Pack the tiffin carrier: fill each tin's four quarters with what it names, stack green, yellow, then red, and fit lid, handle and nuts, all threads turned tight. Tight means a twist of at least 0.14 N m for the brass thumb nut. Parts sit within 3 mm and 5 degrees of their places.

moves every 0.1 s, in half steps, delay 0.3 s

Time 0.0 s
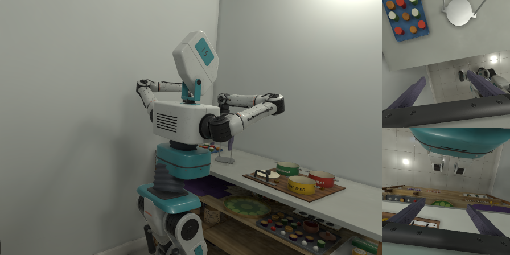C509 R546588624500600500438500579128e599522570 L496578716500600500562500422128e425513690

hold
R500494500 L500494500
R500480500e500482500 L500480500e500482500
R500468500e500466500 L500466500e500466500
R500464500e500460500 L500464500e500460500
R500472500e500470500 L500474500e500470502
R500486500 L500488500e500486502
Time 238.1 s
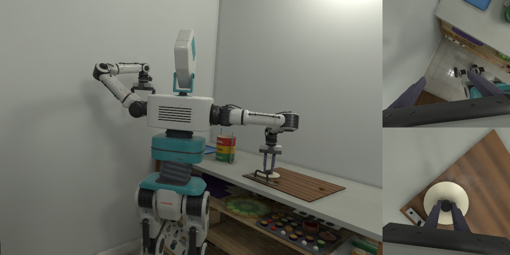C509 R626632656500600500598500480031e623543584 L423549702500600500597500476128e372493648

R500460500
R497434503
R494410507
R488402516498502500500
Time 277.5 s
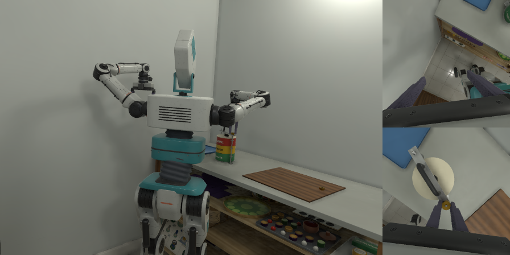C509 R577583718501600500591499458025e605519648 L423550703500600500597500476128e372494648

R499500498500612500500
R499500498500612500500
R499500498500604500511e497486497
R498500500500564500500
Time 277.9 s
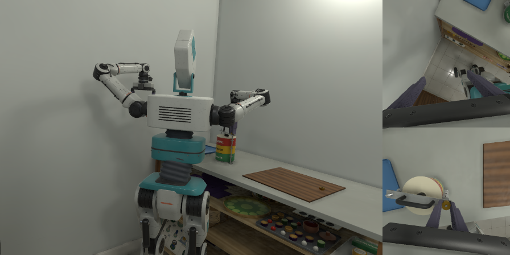C509 R577583718501600500528500404025e604517647 L423550703500600500597500476128e372494648

hold
hold
R500500500500500500500
hold
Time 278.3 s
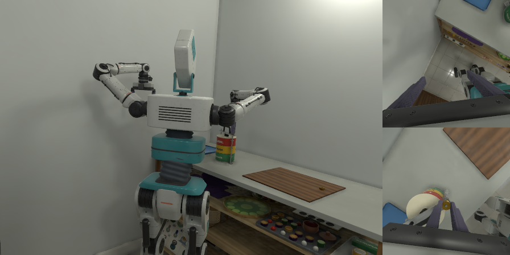C509 R577583717500600500468500405031e603515647 L423549702500600500597500476128e372494648

hold
R500500500500452500500
R500500500500404500500
R502502500500390500500
R500500500502390500500
R500500500500388500500e502506499
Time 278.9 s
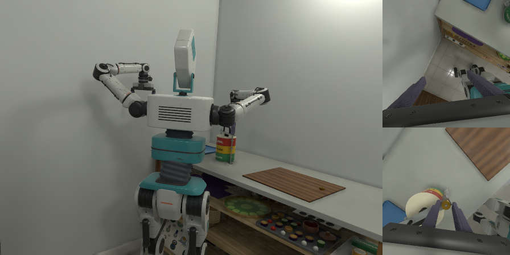C509 R577583717500600500482500402036e603515647 L423549702500600500597500476128e372494648

R500500500500388500500
R500500500500388500500
R500500500500388500500
R500500500500390500500
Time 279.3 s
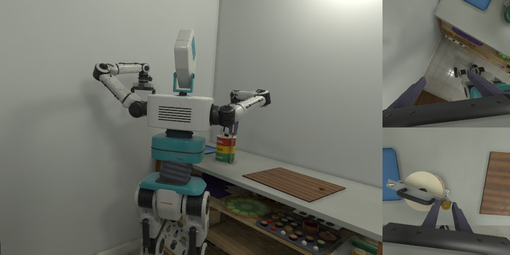C509 R577584717501600500562500422036e604518647 L423549702500600500597500476128e372494648

R500500500500390500500
R500500500500388500500e502506500
R500500500500388500500
R500500500500388500500
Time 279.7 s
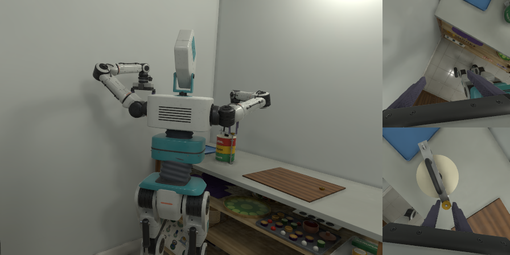C509 R577583717501600500600499495036e605521648 L423549702500600500597500476128e372494648

R500500500500388500500
R500500500500388500500e500502502
R500500500500390500500
R500500500500390500500
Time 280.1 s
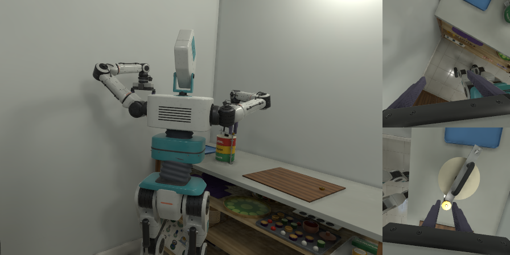C509 R577583717501600500569500573036e605522648 L423549702500600500597500476128e372494648

R500502500498388500500
R500500500498388500500
R500500500500388500500
R500500500500388500500e500500500
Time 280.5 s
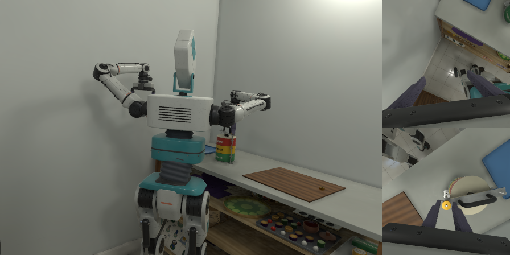C509 R577583717500600500490500600036e606524648 L423549702500600500597500476128e372494648

R500500500500396500464
R500498500500436500500
hold
R500500500500498500500
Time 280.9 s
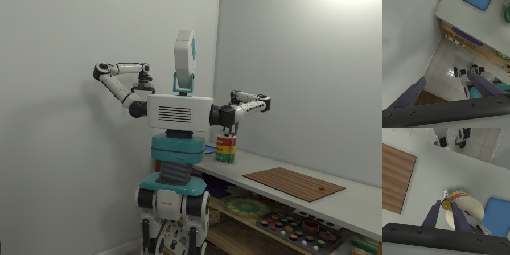C509 R577584717500600500418500557036e606525648 L423549702500600500597500476128e372494648

R500500500500508500500
R500500500500550500500
R500500500500594500500
R500502500500612500500
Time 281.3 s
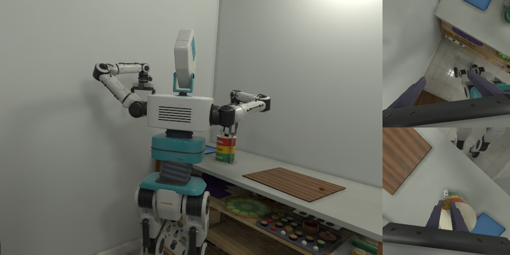C509 R577583717500600500405500532025e606526648 L423550703500600500597500476128e372494648

R500502500500616500500
R500502500500616500500e499488498
R502502500500616500500
R502502499500616500500
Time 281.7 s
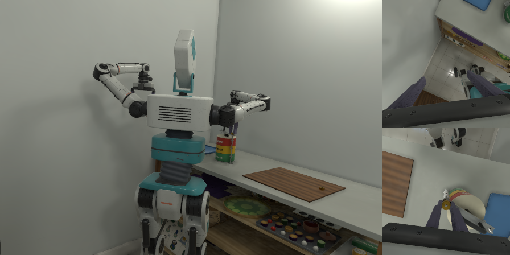C509 R577583717500600500439500580025e606525648 L423549702500600500597500476128e372494648

R500502498500616500500
R500502498500616500500
R500502498500616500500e499488498
R500502498500616500500
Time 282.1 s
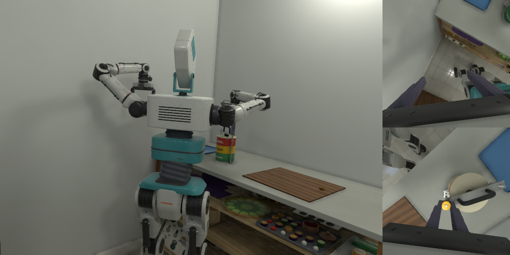C509 R577583718500600500524500597025e606523648 L423550702500600500597500476128e372494648

R500502498500616500500
R500502498500616500500
R500502498500616500500e496488499
R500502498500616500500
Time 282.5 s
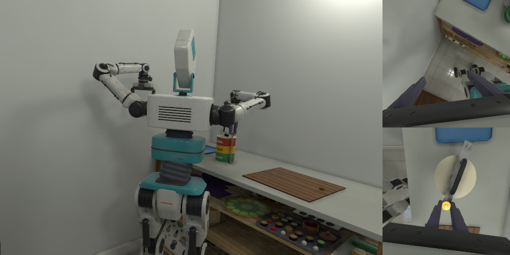C509 R577583718500600500590500543025e605521648 L423549703500600500597500476128e372494648

R500502498500616500500
R500502498500616500500
R499502498500616500500e496486499
R499502498500616500500
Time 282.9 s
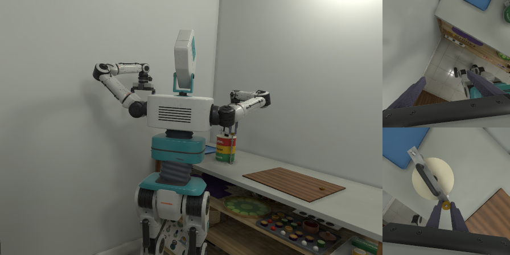C509 R577583718500600500590500456025e605519647 L423550703500600500597500476128e372494648

R499502498500612500500
R499502498500598500500
R498502500500582500500
R498502500500564500500
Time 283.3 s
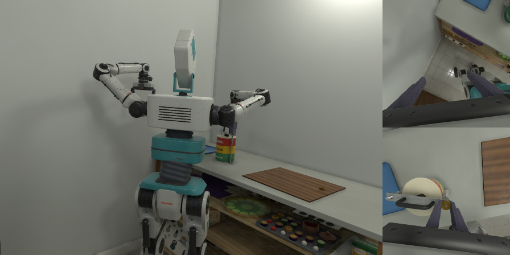C509 R577583718501600500523500403025e604517647 L423549703500600500597500476128e372494648

R498502500500546500500
R500502500500526500500
R500502498
hold
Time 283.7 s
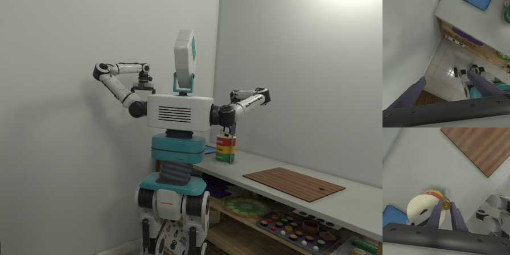C509 R577584717500600500461500408025e603515647 L423549702500600500597500476128e372494648

hold
R500500500500500500500
hold
hold
hold
R500500500500500500514
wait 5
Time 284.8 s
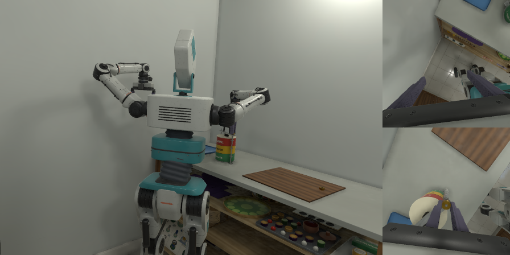C509 R577584718501600500452500412026e603515647 L423549703500600500597500476128e372494648

R500496500
R500490498500502500500
R500480498500504500500
R500472500
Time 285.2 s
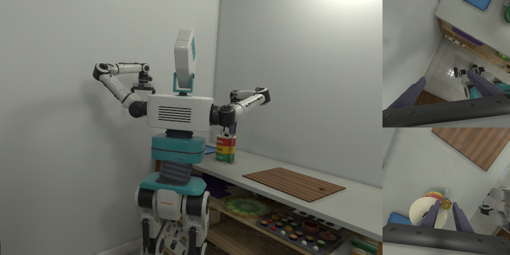C509 R577584718501600500452500412040e603515647 L423549702500600500597500476128e372494648

R508468492500496500500
R533470465500484500500
R557484442500472500500
R568506432500466502500
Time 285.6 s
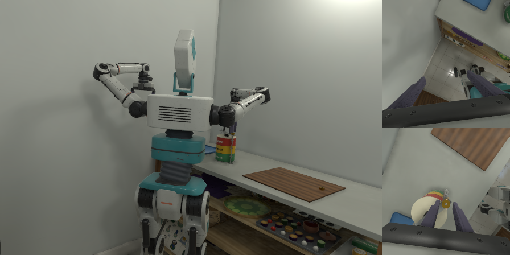C509 R577580717501600500450500413040e603514646 L423549702500600500597500476128e372494648

R569524428498464500500
R569532428498464500500
R570534426500464500500
R571534427500466500500
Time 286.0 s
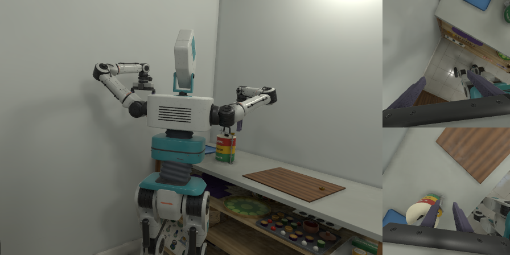C509 R588576706500600501467500405040e611515635 L423549702500600500597500476128e372494648

R571532427498466500500
R569532428498464500500
R567532428498464500500
R570532426498464500500
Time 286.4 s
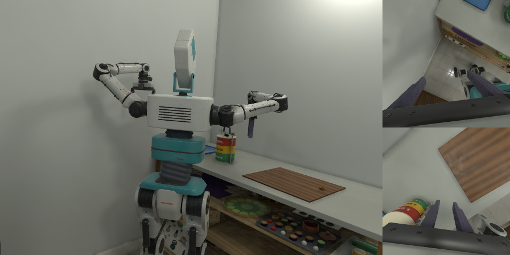C509 R604584690500600501494501400040e621523617 L423549702500600500597500476128e372494648

R571534429500464498503
R571534429500464498500
R570532426498464500500
R569530428498464500500
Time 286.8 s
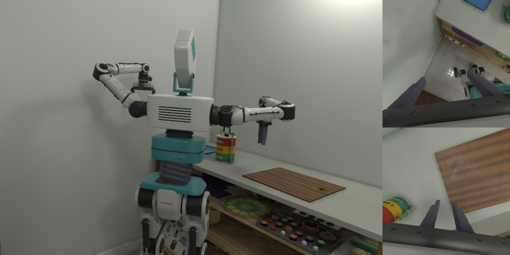C509 R619591674500600500522500402040e625533599 L423549702500600500597500476128e372494648

R571532429500464498500
R571532429500464498500e484538449
R569532428498464500500e484536455
R569532428498464500500e483530459
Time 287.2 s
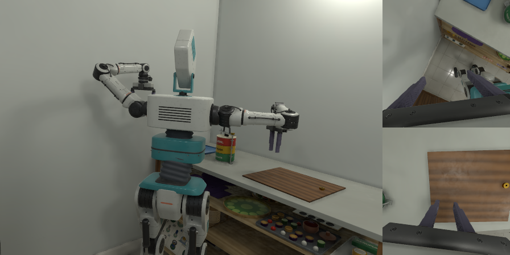C509 R635598658500600500548500412043e623542584 L423549702500600500597500476128e372494648

R571534427499464498500e485526468
R571532427500464498500e487516470
R569532428500464500500e489508477
R571532429499464498500e493508486
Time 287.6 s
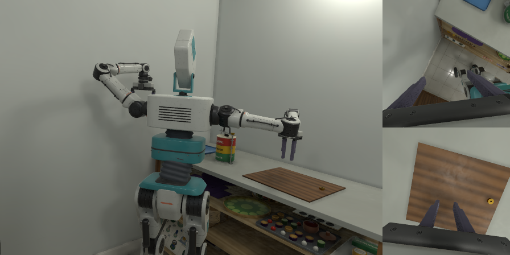C509 R651606642500600500570500428043e620549574 L423549703500600500597500476128e372494648

R571532429499464498500e494508490
R569532428500464498500e499502496
R569534430500464498500e501498502
R563538437499466498500e507494512
